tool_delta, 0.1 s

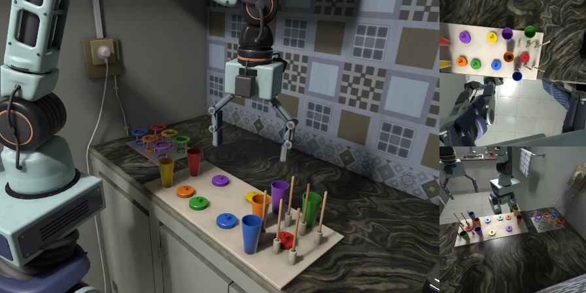R 67 302 641, 0 100 0, 89 0 -46, 136. Base. Camera 560, 1 42 91, 100 -2 0

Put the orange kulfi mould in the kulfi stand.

R529502527500500500463 B500500500
